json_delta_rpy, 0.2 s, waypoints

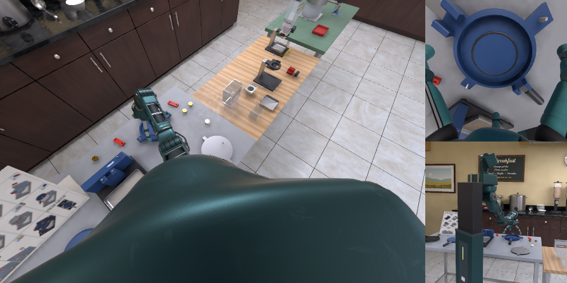R 602 180 74, -6 1 -100, -64 -77 3, 148, tips 0 -108 136, 94 54 138, -94 54 138. Base. Camera 89 -18 756, 41 -13 -90, -30 -95 0

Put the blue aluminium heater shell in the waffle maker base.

{"arm": {"position": {"x": 6.5, "y": 1.1, "z": -31.8}, "thumb": {"thumb_x": 0.0, "thumb_y": 0.4, "thumb_z": 0.4}, "index": {"index_x": 0.8, "index_y": 0.7, "index_z": -1.0}, "middle": {"middle_x": -1.4, "middle_y": 0.6, "middle_z": -0.8}}}
